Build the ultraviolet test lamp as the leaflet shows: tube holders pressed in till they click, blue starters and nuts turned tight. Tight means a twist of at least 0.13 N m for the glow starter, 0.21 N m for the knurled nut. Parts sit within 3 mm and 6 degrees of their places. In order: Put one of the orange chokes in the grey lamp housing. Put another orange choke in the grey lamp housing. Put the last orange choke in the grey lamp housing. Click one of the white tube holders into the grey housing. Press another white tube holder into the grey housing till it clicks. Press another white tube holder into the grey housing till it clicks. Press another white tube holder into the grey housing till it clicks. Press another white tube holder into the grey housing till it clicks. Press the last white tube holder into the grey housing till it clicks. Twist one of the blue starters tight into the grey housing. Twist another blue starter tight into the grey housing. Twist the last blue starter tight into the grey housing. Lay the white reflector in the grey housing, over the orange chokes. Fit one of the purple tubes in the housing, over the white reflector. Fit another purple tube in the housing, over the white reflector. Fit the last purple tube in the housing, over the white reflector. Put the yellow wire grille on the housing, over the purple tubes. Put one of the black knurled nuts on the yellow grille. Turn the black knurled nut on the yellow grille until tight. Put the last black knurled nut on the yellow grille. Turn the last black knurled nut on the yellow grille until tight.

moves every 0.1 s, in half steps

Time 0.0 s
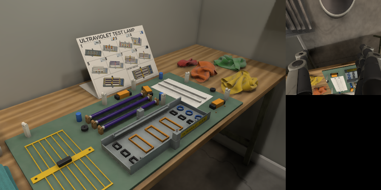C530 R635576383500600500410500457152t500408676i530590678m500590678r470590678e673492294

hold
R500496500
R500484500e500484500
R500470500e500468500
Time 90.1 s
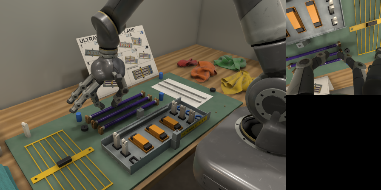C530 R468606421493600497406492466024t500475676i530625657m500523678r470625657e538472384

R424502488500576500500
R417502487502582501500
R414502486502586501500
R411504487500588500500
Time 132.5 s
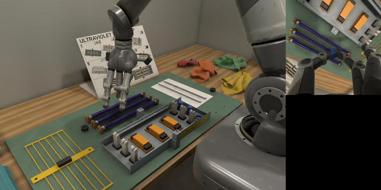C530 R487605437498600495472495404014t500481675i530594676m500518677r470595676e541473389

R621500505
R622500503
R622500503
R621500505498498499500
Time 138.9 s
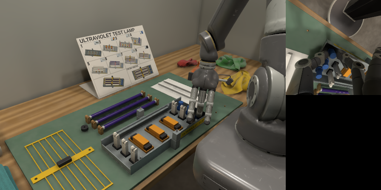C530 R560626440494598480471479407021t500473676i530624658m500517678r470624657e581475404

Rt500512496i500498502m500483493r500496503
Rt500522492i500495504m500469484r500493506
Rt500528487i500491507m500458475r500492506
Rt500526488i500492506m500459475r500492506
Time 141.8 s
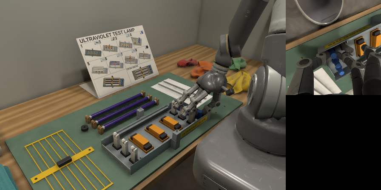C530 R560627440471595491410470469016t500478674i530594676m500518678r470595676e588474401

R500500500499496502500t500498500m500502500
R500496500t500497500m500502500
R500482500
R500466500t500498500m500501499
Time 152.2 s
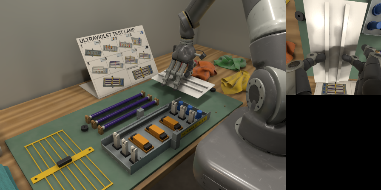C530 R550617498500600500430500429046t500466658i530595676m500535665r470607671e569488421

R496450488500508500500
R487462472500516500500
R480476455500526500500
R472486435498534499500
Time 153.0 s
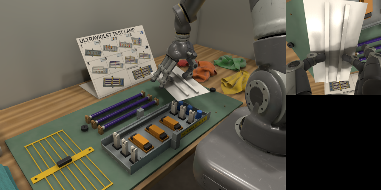C530 R540608474500600501405500468046t500466658i530595676m500535665r470607671e563474403

R468498418498544499500
R465498420497544501500
R465498420499544502500
R466498418500544500500
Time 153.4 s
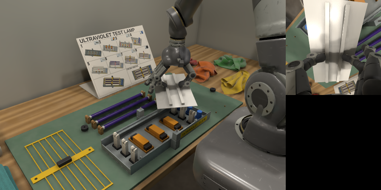C530 R532608456500600501400500502046t500466658i530595676m500535665r470607671e559469391

R466498418498544499500
R465498420498544499500
R467500420498542499500
R468500418497542501500
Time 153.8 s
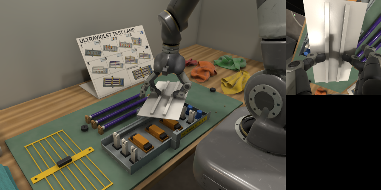C530 R526608440501600500405500532046t500466658i530595676m500535665r470607671e557465381

R465498420499544502500
R466498422500544500500
R469502427498540499500
R475506440497532501500
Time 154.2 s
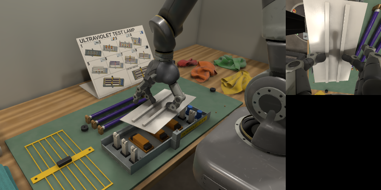C530 R518608423501600501421500562046t500466658i530595676m500535665r470607671e557463372

R483510458499522502500
R492512476500512500500t500520488m500467481
R496510492
R498504499497500501500
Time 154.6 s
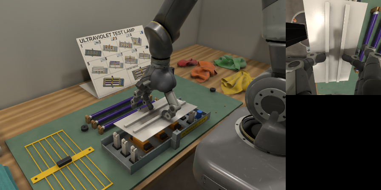C530 R515611415501600500432500573046t500467658i530595676m500536665r470607671e555463371

R500500500
hold
hold
hold
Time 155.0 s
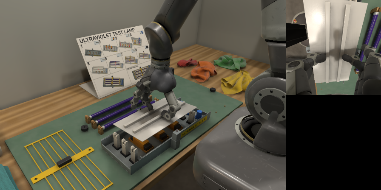C530 R515611414500600499431500573046t500467657i530595676m500536665r470607671e555463372

R503500499505502504500
R504504495510502508500
R507512492511500510500
R506522494511500510500
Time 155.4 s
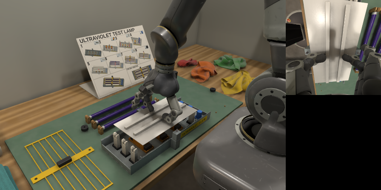C530 R516614414494600506432491573046t500467657i530595676m500536665r470607671e557462370

R503530497
R501534498
R500536500
R500532500
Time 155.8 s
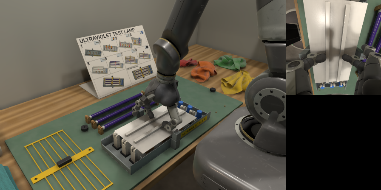C530 R516622413493599508432489573046t500467657i530595676m500536665r470607671e552464375

R500524500
R500518500
R500512500
R503512499502500501500t500515493m500473487
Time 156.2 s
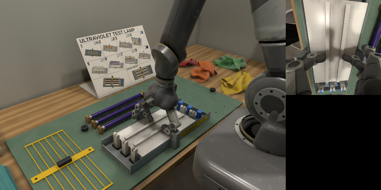C530 R515625414493600507432490573046t500467657i530595676m500536665r470607671e549466378

Rt500505498m500490497
Rt500499500m500501502
Rt500498499m500503504
Rt500497499m500505506
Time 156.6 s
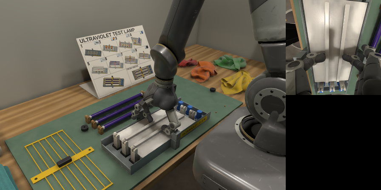C530 R515625414494600507432491573048t500466658i530595676m500537666r470607671e548467379

Rt500496499m500505507
Rt500496499m500503506
R506504494t500496500m500500501
Rt500495500m500497496
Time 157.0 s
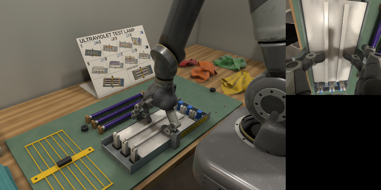C530 R515625414494600507432490573053t500465657i530595676m500541673r470607671e548467379

Rt500495504i500530481m500498495r500513490
Rt500496506m500499500r500517486
R507502492t500496505i500516489m500499496r500510492
R507492492t500495505i500507494r500506495
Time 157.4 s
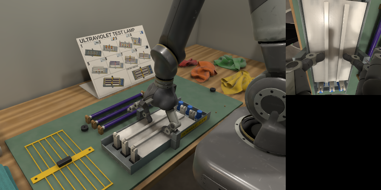C530 R515625414494600507432490573052t500463662i530620661m500538668r470616664e548467379

R506480494t500494504r500505496
R506460496t500494503
R503444497t500495502r500505496
R500436500t500499500r500505495
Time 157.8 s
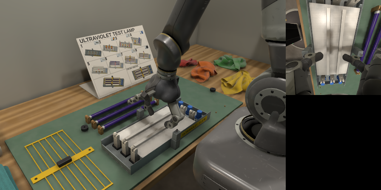C530 R516615413492599508432489573058t500457666i530624657m500538666r470621660e555463371

R498438499t500502499r500504496
R498454499t500503498r500504496
R500472500r500503497
R499488502
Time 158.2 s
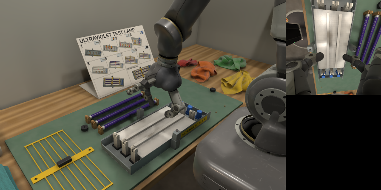C530 R516606413492599509432488573056t500459664i530624657m500538666r470620661e563460363

R499496502
Rr500503497
Rr500503497
Rr500503497 B499500500
Rr500506494 B491500500
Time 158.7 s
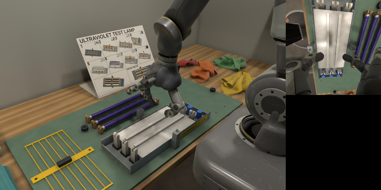C530 R516606413493599508432489573055t500459664i530624657m500538666r470618663e564460363

B476500500
B462500504
B456499506
B460499505
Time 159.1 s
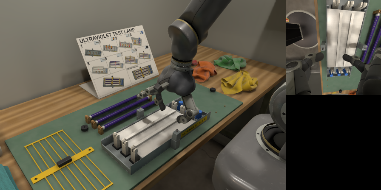C530 R527606403493599508433489573056t500459664i530624657m500538666r470619662e574460353

B472499502
B487499501
hold
hold
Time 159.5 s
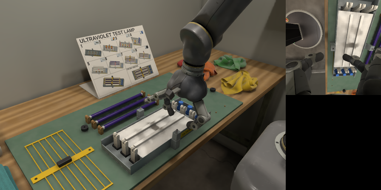C530 R531606398492599509432489572056t500459664i530624657m500538666r470619662e579460347

hold
hold
hold
hold
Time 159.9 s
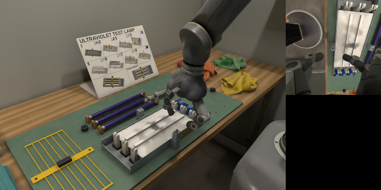C530 R532606398493599508432489573056t500459664i530624657m500538666r470619662e579460347

hold
hold
Rt500498502m500503502 B500500500
Rt500486510m500514509
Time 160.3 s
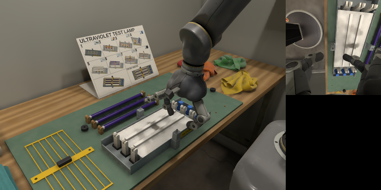C530 R532606398493599508432489573057t500459664i530624657m500539666r470619662e579460347

Rt500467514m500533513
Rt500459511m500538510
Rt500465504m500532504
Rm500521499
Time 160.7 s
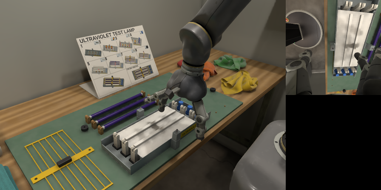C530 R532606398493599508432489573146t500415678i530624657m500584679r470619662e579460347

Rt500491498
Rt500494498
Rt500496499
R496500505t500506499m500491500
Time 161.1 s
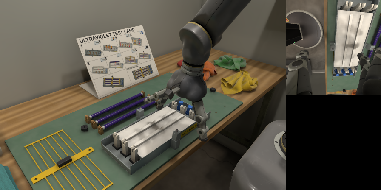C530 R532606398493599508432489573152t500408676i530624657m500590678r470619662e579460347

R486500516t500511500m500488500
R469500533498500499500t500510499m500489500
R451500553497500497500t500508499m500489500
R435502568497500497500t500507499m500489500
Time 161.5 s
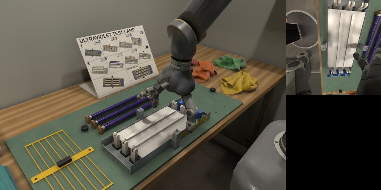C530 R523606407494600507432491573130t500421676i530624657m500574679r470619662e573462353

R424502581497500497500t500507500m500489500
R420502586497500497500t500507500m500489500
R420502588497500497500t500507500m500489500
R418500585496500499500t500508500m500489500
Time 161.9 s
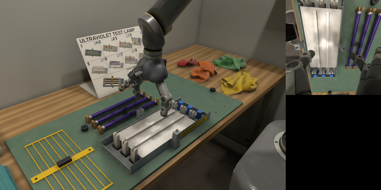C530 R505607426498600503432496573107t500429676i530624657m500560678r470619662e559470368

R418500585496500499500t500508500m500489500
R420502588499500497500t500509500m500489500
R420502588499500497500t500509500m500488500
R421504584498500499500t500509500m500488500
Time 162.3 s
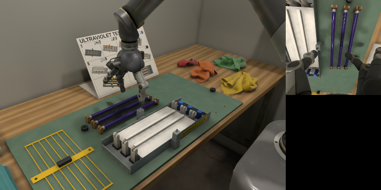C530 R487607445500600500432500573084t500439676i530624657m500546678r470619662e545483382

R427508578498500499500t500509500m500488500
R440518566498500499500t500510500m500488500
R456532546500500500500t500509499m500487499
R473542527t500511499m500487499
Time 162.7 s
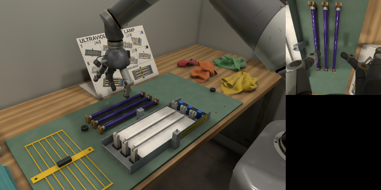C530 R476613458502600498432503573059t500449676i530624657m500531678r470619662e535499393

R490546511t500511500m500489500
R497542503t500512500m500495500
R500530500t500512500m500496500
R500516500t500512500
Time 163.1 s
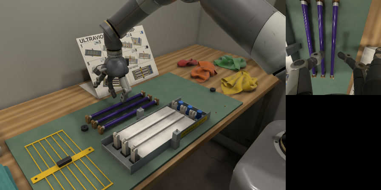C530 R475620459502600498432502573040t500460676i530624657m500524678r470619662e533505396

Rt500512500
hold
Rt500506498i500499501m500489496r500504496
Rt500503500i500500499m500500501r500506495
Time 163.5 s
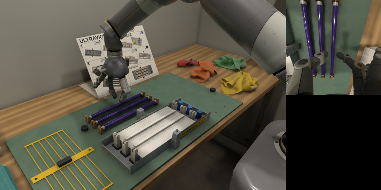C530 R475621459501600499432502573022t500472675i530624657m500517676r470619662e533505396

Rt500505499i500499500m500494499r500505495
Rt500513496i500496503m500485494r500502499
Rt500501500i500503497m500502500r500503497
Rt500499501i500505496m500509502
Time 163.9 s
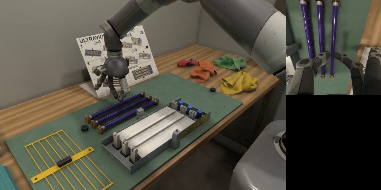C530 R475621459501600499432502573011t500479674i530618663m500513675r470623658e533505396

Ri500505496
Ri500505496m500506502
Ri500504496
Ri500503497
R501506498i500503497
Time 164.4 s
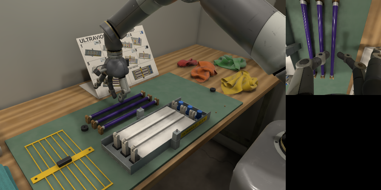C530 R475621459501600499432502573023t500476675i530621660m500522678r470624657e533505396

R501514498i500504496
R500524500
R500532500
R500532500i500505496
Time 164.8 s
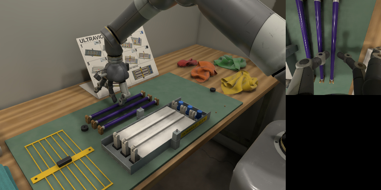C530 R475627459501600498432502573023t500476675i530622660m500522678r470625657e532507397

R500524500
R500512500i500503497
hold
Ri500499500
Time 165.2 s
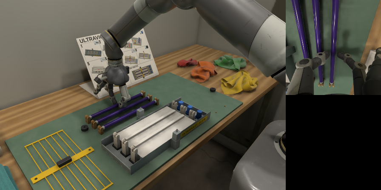C530 R475629459501600499432502573023t500476675i530625656m500522678r470625657e531509398

Rt500503500m500496500
Rt500504500m500495500
Ri500501500m500495500
Rt500504501m500495500
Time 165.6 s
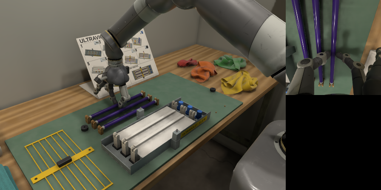C530 R475629459501600499432502573015t500479675i530626656m500517678r470625657e531509398

Rt500504501m500495500
Rt500504500m500498500
Rt500502499i500499501m500495498r500499501
Rt500505497i500496504m500490495r500494505
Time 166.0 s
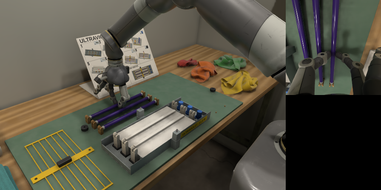C530 R475629459501600499432502573012t500481676i530625657m500516678r470624657e531508398

Rt500508496i500492507m500486494r500493506
Ri500491507r500492506
Ri500492507r500492506
Ri500492506r500492506
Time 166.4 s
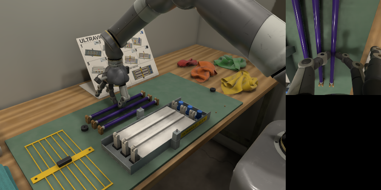C530 R475629459501600499432502573010t500481675i530615665m500515678r470614665e531509398

Ri500492505r500492505
Ri500492505r500492505
R500496500i500493504r500492505
R500494500i500492504r500492505
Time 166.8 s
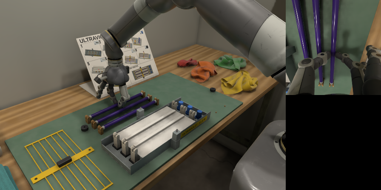C530 R475629459501600499432502573010t500481675i530605671m500515678r470605671e531508397

R500484500i500493504r500492505
R500472500i500494503r500493503
R500452500i500495502
R503434499
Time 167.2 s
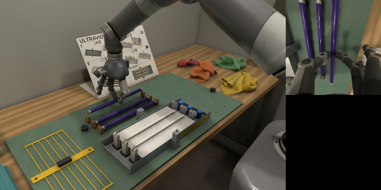C530 R475621459501600499432502573010t500481675i530597675m500515678r470596675e532505396

R510428489i500497501r500498501
R521432476
R540452455
R560472434499500497500
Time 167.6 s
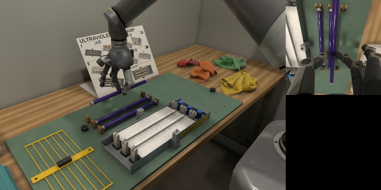C530 R482608451501600499432501573010t500481675i530595676m500515678r470595676e538493389

R573488420
R580496412
R584500407
R584500407
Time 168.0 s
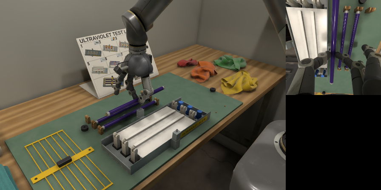C530 R497607434501600499432501573010t500481675i530595676m500515678r470595676e550478377

R580504412
R573508422
R553518440
R535528462
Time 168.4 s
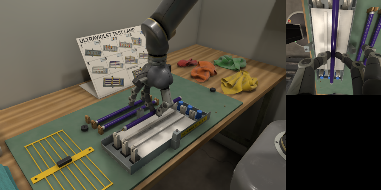C530 R513609417501600499432501573010t500481675i530595676m500515678r470595676e559469367

R517528483
R504520495
R500510500
R500504500
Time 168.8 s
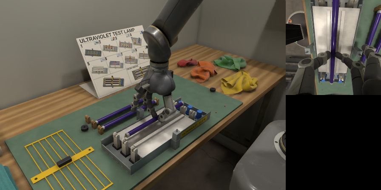C530 R515614414502600498432502573010t500482675i530595676m500515678r470594676e558470368

hold
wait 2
R500502500
R500508500499500502500
R498514499
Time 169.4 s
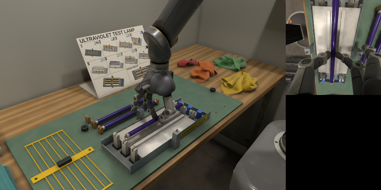C530 R515615414502600498432502573010t500482675i530595676m500515678r470594676e558470369

R500520500
R500522500
R499520502
R500514500
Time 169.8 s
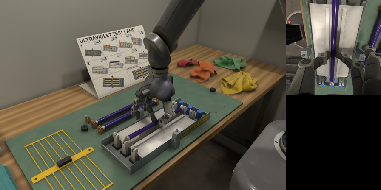C530 R515620414501600498432502573010t500482675i530595676m500515678r470594676e555472372

R502510501t500506498m500490497
Rt500502499m500497499
Rt500499500m500501500
Rt500497500m500502499
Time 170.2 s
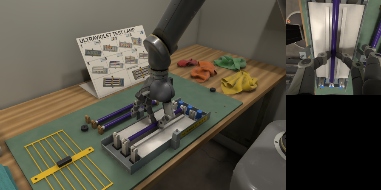C530 R515621414501600498432502573012t500482675i530595676m500517678r470594676e555473372

Rt500496500m500502499
Rt500496501m500503500
R500502500t500496501
Rt500496501
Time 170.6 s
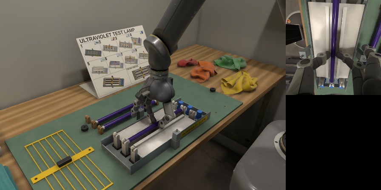C530 R515621415501600498432502573015t500480675i530595676m500518677r470594676e555473372

Rt500495501
hold
Rt500496501m500503501
Rt500496501
hold
R500500500m500504501
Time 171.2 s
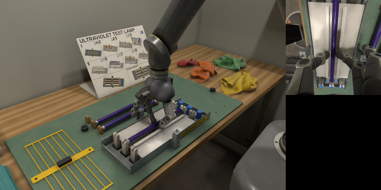C530 R515621415501600498432502573018t500477675i530595676m500518677r470594676e555473372

R500492500
R500480500
R497462503t500502500i500507497r500507497
R491450507498500499500t500502500i500518490r500517491
